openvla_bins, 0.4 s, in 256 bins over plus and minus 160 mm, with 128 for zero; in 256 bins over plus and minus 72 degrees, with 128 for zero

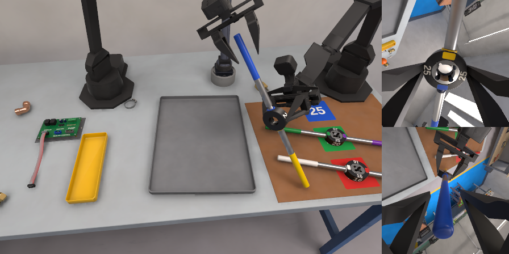R 129 -169 577, 47 85 25, 83 -33 -45, 48. L 217 -24 629, -61 57 -55, 67 0 -75, 59. Camera 647, -2 -66 -75

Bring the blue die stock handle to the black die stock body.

131 126 127 86 55 105 185 128 128 128 128 128 128 191
